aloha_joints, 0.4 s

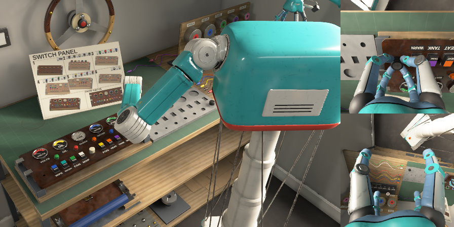R joints 79 47 -46 111 99 -112 -8, 387 -160 474, 0 0 -100, 0 100 0, 126, tips 0 -73 123, 72 0 123, 0 72 123, -72 0 123. L joints -28 45 7 115 45 -87 -5, 196 493 97, 0 -1 -100, -99 17 0, 21, tips 0 17 122, 18 0 123, 0 -17 122, -16 0 123. Torso joints 680. Base. Camera -996 509 1111, 78 -11 -62, -9 -99 6
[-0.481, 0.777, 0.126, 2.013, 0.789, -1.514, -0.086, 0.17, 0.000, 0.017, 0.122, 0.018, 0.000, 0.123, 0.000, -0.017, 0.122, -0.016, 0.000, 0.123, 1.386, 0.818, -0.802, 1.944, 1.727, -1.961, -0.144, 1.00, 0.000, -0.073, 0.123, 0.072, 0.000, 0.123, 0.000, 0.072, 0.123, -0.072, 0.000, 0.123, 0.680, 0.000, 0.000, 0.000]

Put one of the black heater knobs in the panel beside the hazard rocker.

[-0.475, 0.771, 0.114, 1.995, 0.780, -1.500, -0.092, 0.05, 0.000, 0.005, 0.116, -0.003, 0.001, 0.112, 0.000, 0.002, 0.112, 0.005, 0.000, 0.111, 1.386, 0.818, -0.802, 1.945, 1.727, -1.961, -0.144, 1.00, 0.000, -0.073, 0.123, 0.072, 0.000, 0.123, 0.000, 0.072, 0.123, -0.072, 0.000, 0.123, 0.680, 0.000, 0.000, 0.001]
